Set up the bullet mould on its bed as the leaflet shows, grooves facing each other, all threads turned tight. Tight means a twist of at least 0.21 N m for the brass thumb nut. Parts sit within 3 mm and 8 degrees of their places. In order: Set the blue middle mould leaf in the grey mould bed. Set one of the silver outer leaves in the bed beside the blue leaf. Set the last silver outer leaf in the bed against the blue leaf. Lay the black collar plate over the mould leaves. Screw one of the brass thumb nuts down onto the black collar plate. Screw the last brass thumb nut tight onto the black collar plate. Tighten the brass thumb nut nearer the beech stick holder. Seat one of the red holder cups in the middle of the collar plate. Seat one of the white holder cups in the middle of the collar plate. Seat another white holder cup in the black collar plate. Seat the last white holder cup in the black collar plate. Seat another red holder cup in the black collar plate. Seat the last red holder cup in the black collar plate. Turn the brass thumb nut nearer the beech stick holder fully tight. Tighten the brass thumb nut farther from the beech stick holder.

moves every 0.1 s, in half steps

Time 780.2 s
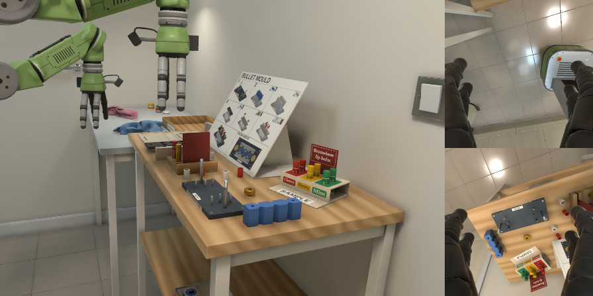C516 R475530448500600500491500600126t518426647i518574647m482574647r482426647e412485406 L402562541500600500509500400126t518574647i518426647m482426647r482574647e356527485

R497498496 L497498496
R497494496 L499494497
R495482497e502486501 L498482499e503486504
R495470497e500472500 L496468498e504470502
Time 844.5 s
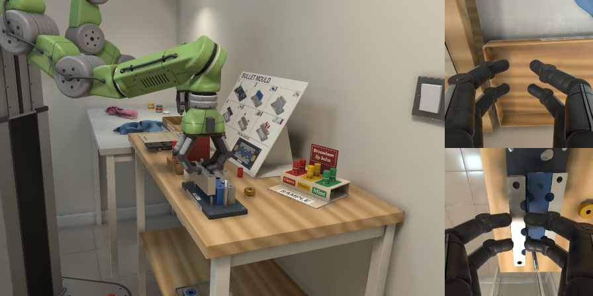C516 R491571448500600500593500538012t518485630i518514630m482514630r482485630e419522470 L464572656500600500470500595025t518521646i518480646m482480646r482521647e409524602

hold
R498498499500502500500
R501500502
R505500505502502501500
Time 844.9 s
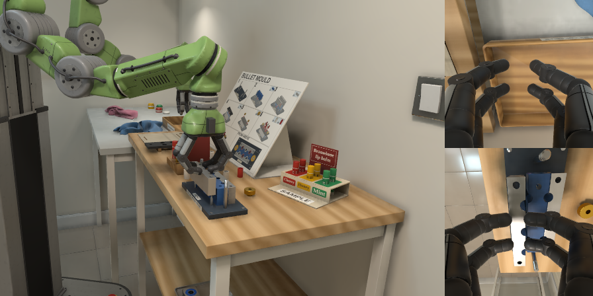C516 R492571448500600500593500537012t518485630i518514630m482514630r482485630e419522470 L464572656500600500470500595025t518521646i518480646m482480646r482521647e409524602

R503502505
R499506502
R498508499
R498508499
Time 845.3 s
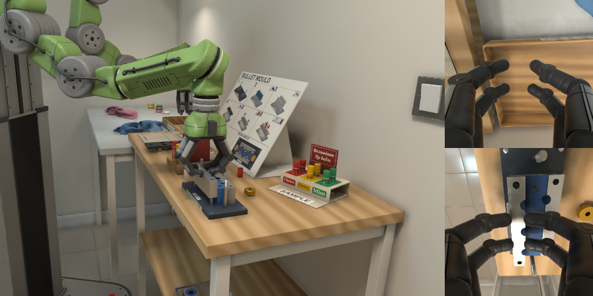C516 R493573449500600501593500536012t518485630i518514630m482514630r482485630e420522470 L464572656500600500470500595025t518521646i518480646m482480646r482521647e409524602

R498508499
R498508499
R498508499
R498508499
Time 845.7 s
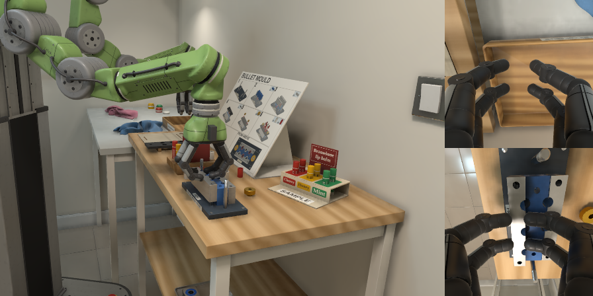C516 R493575449500600501593500537012t518485630i518514630m482514630r482485630e419523470 L464572656500600500470500595025t518521646i518480646m482480646r482521647e409524602

R498508499
R498506499
R498502499
Rm500478485r500524483
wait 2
R496502499t500507496i500487493m500488494r500514493
Rt500500501i500499500m500499500r500501500
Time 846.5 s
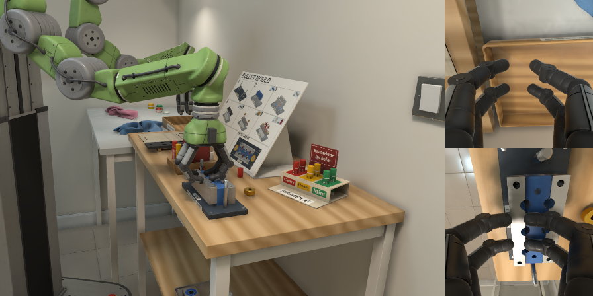C516 R493577449500600501593500536012t518485630i518514630m482514630r482485630e419523471 L464572656500600500470500595025t518521646i518480646m482480646r482521647e409524602

Rt500499500i500501500m500501500r500499500
Rt500498500i500502500m500502500r500498500
Rt500497499i500503500m500503500r500497499
Rt500496500i500504501m500504501r500497500
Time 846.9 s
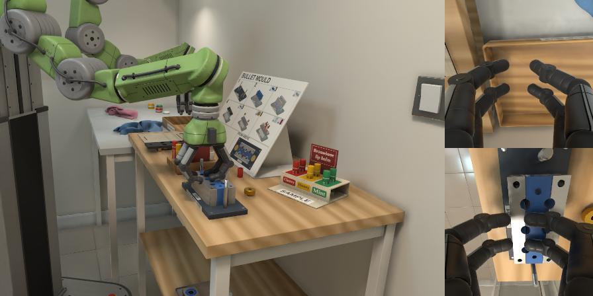C516 R493577449500600501593500537015t518483630i518514630m482514629r482484630e419523471 L464572656500600500470500595025t518521646i518480646m482480646r482521647e409524602

Rt500495500i500509501m500509501r500494500
Ri500510501m500510502
Ri500510501m500509502
Rt500499501i500507501m500507502
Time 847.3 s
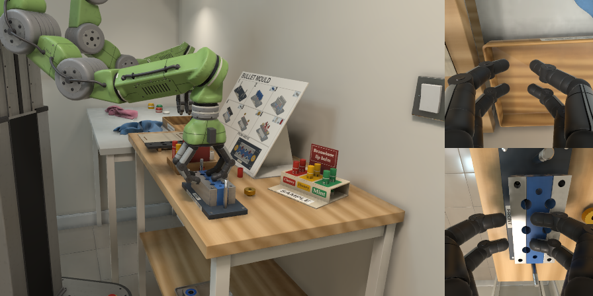C516 R492577449500600501593500536026t518479630i518521630m482521629r482479630e419523470 L464572656500600500470500595025t518521646i518480646m482480646r482521647e409524602

Ri500505501
Rm500505502
R498492499i500502501m500504502
R498474499i500501501m500503502
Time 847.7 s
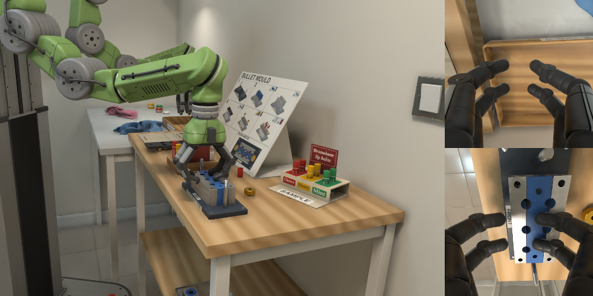C516 R492576449500600501593500536032t518478631i518526631m482525631r482478631e419523470 L464572656500600500470500595025t518521646i518480646m482480646r482521647e409524602

R500460500i500497500m500499501
R498460499498500499500i500496500m500496499
R496470499
Rm500497499
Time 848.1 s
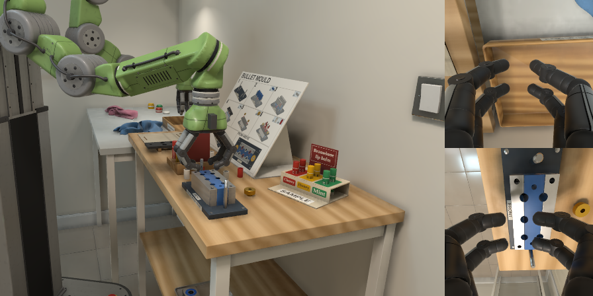C516 R493569449500600500593500537029t518478631i518523631m482524631r482478631e420521471 L464572656500600500470500595025t518521646i518480646m482480646r482521647e409524602

R498496499i500499500
hold
hold
Rt500498502i500502502m500502502r500498502
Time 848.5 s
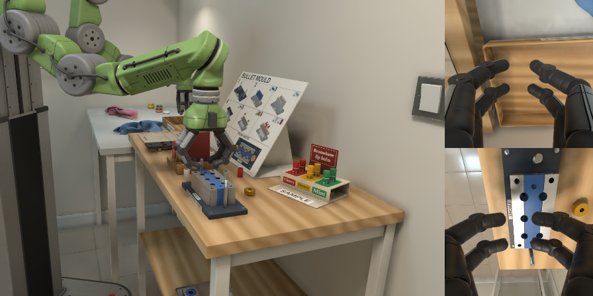C516 R493569449500600500593500537028t518478631i518522631m482522631r482478631e420521471 L464572656500600500470500595025t518521646i518480646m482480646r482521647e409524602

Rt500488510i500512511m500512511r500487511
Rt500472516i500531517m500531517r500468517
Rt500460514i500540514m500540514r500460514
Rt500461506i500535506m500535506r500465506
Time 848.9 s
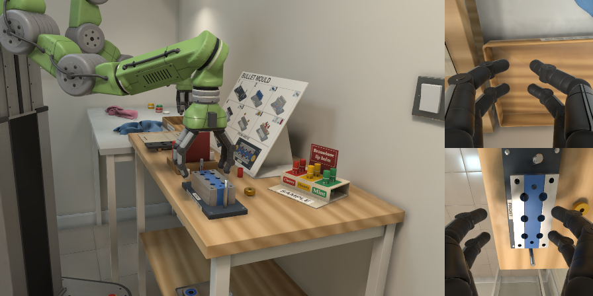C516 R493569449500600500593500537095t518445648i518556648m482556648r482444648e420521471 L464572656500600500470500595025t518521646i518480646m482480646r482521647e409524602

Ri500523500m500523500r500477500
Rt500487498i500513498m500513498r500487498
Rr500494499
hold
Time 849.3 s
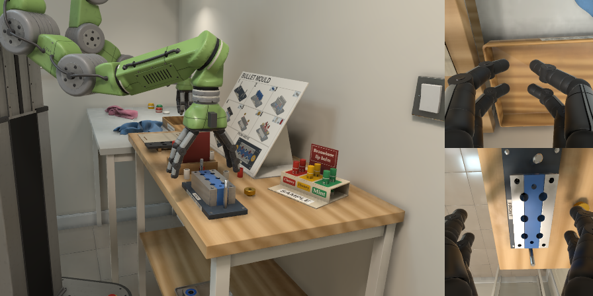C516 R493569449500600500593500537126t518426646i518573647m482573647r482426647e420521471 L464572656500600500470500595025t518521646i518480646m482480646r482521647e409524602

Rm500501500
R497492505500496500500t500511500i500494500m500494500r500506500
R491482516500492500500t500514500i500488500m500488500r500512500
R486470538500484500500t500512500i500488500m500488500r500512500
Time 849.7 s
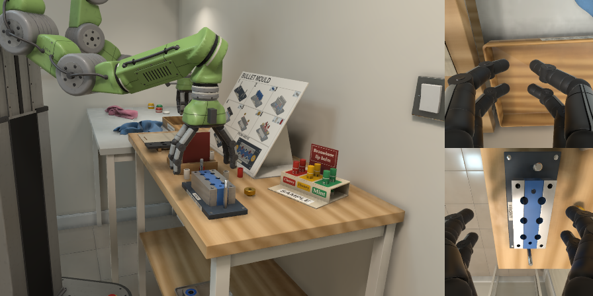C516 R492566452500600500591500541112t518437647i518565647m482565647r482435647e419521471 L464572656500600500470500595025t518521646i518480646m482480646r482521647e409524602

R476458566500472500500t500508500i500489500m500489500r500511500
R468454589500462500500t500506500i500489500m500489500r500511500
R464454604500456500500t500505500i500489500m500488500r500511500
R462458612500452500500t500505500i500489500m500489500r500511500
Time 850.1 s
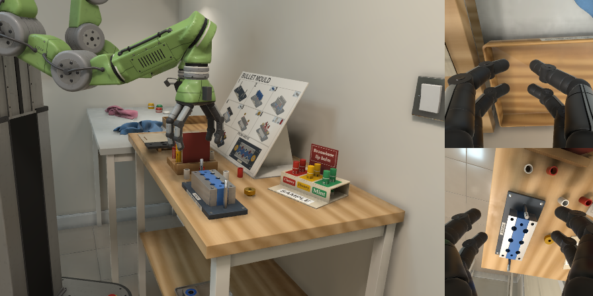C516 R486556472501600500576500565091t518445647i518552647m482552647r482448647e413519479 L464572656500600500470500595025t518521646i518480646m482480646r482521647e409524602

R461466616501450502500t500506500i500489500m500489500r500511500
R460476618501448502500t500507500i500495500m500495500r500504500
R460484618501448502500t500508500i500495500m500495500r500504500
R460494620502448501500t500508500i500497500m500497500r500504500
